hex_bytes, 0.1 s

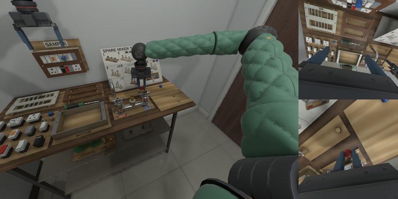R -46 365 585, 0 100 1, 100 0 7, 22. L -470 119 545, 0 100 0, 92 0 39, 110. Base. Head -23 38. Camera 1295, 0 62 78, 100 0 0

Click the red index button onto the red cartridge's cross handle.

73A73179C8027F9770FED800800800800800800000800800800800800
